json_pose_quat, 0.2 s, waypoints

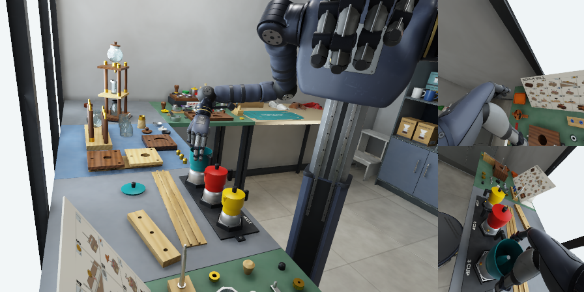R 89 -435 134, 0 0 -100, 92 39 0, 94, tips 15 -8 124, 23 101 126, 6 101 125, -10 41 64, -22 40 57. L 630 39 536, 0 0 -100, -100 0 0, 96, tips 15 12 123, 21 -106 124, 4 -106 125, -13 -107 122, -28 -104 102. Base. Camera 949 86 538, -83 -43 -35, -50 86 11
{"right": {"position": [0.089, -0.435, 0.134], "rotation": [0.000, -0.553, -0.833, 0.001], "gripper": 0.094, "thumb": [0.015, -0.008, 0.124], "index": [0.023, 0.101, 0.126], "middle": [0.006, 0.101, 0.125], "ring": [-0.010, 0.041, 0.064], "little": [-0.022, 0.040, 0.057]}, "left": {"position": [0.630, 0.039, 0.536], "rotation": [0.000, 0.707, -0.707, 0.000], "gripper": 0.096, "thumb": [0.015, 0.012, 0.123], "index": [0.021, -0.106, 0.124], "middle": [0.004, -0.106, 0.125], "ring": [-0.013, -0.107, 0.122], "little": [-0.028, -0.104, 0.102]}, "base": [0.000, 0.000, 0.000]}

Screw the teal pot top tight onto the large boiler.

{"right": {"position": [0.089, -0.435, 0.160], "rotation": [0.000, -0.463, -0.886, 0.001], "thumb": [0.015, -0.008, 0.125], "ring": [-0.010, 0.040, 0.066], "little": [-0.022, 0.040, 0.059]}, "left": {"position": [0.631, 0.039, 0.536]}, "base": [0.000, 0.000, -0.001]}
